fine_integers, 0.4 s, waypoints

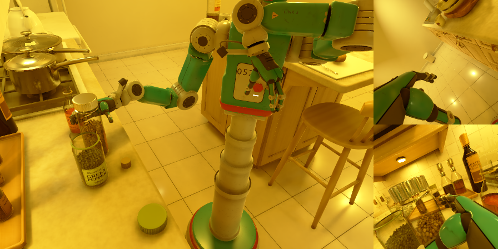R 354 -367 102, 94 31 -15, 32 -94 10, 63, tips 10 -17 77, 14 78 77, 2 79 78, -9 79 75, -18 76 62. L 306 27 208, 0 0 -100, -64 -76 0, 63, tips 10 8 81, 16 -69 82, 4 -70 83, -7 -27 44, -15 -25 40. Camera 777 3 463, -78 -22 -59, -29 96 2
35355,-36677,10221,-22369,-4700,-19436,6340,987,-1655,7675,1355,7793,7692,214,7876,7757,-867,7932,7499,-1846,7578,6231,30626,2653,20778,29485,-10763,-52,6340,998,777,8128,1564,-6927,8218,381,-6972,8271,-657,-2680,4367,-1452,-2527,3969

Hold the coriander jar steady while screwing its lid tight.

36609,-35892,8859,-21253,-3505,-20713,6340,900,-1635,7680,1351,7805,7687,216,7885,7754,-862,7934,7495,-1865,7599,6218,30577,2606,20796,29495,-10764,-42,6340,996,759,8134,1611,-6939,8213,364,-6973,8270,-661,-2683,4364,-1425,-2524,4047
